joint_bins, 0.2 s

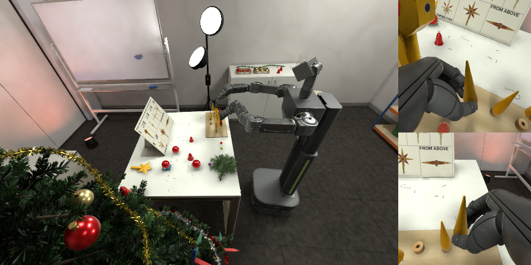R joints 72 43 -63 85 63 -53 67, 674 -156 1109, 14 59 -79, 97 -24 0, 14, tips 13 26 104, 19 52 105, 6 54 105, -9 36 47, -18 35 43. L joints 94 12 -100 89 43 -73 159, 633 -58 1095, 49 -57 -66, -64 -75 17, 14, tips 13 -26 104, 19 -54 105, 4 -53 105, -9 -36 47, -18 -35 43. Torso joints 788. Base. Camera 533 1069 1916, 17 -73 -66, -98 -17 -7

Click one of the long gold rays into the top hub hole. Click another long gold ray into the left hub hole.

136 126 129 140 124 114 142 1 128 128 128 128 128 128 128 128 128 128 128 128 128 128 128 118 151 140 159 114 139 141 0 128 128 128 128 128 128 128 128 128 128 128 128 128 128 128 128 128 128 128
